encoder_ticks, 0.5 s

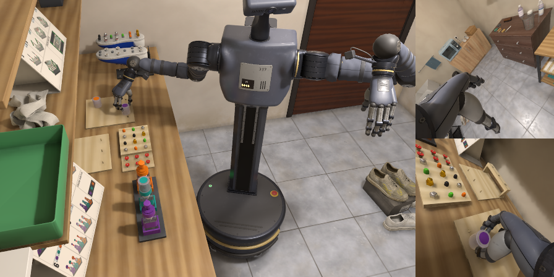R joints -46 7 92 94 76 -75 -54, -41 -636 53, 2 -1 -100, 85 -52 2, 39, tips 15 18 124, 24 72 126, 6 72 125, -10 40 66, -21 39 60. L joints 114 79 -69 118 91 -98 39, 421 354 471, 0 0 -100, -100 0 0, 96, tips 15 12 123, 21 -106 124, 4 -106 125, -13 -107 122, -28 -104 102. Torso joints 740. Base. Camera 1352 -10 1184, -73 -10 -68, -15 99 1
1530,2126,3089,3115,2916,1194,1433,39,15,18,124,24,72,126,6,72,125,-10,40,66,-21,39,60,3342,2948,1260,3392,3089,933,2489,96,15,12,123,21,-106,124,4,-106,125,-13,-107,122,-28,-104,102,740,0,0,2048

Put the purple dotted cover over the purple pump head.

1520,2128,3098,3129,2923,1184,1449,19,17,40,119,23,60,123,5,62,123,-10,40,60,-20,40,54,3342,2948,1260,3392,3089,933,2488,96,15,12,123,21,-106,124,4,-106,125,-13,-107,122,-28,-104,102,740,0,0,2048
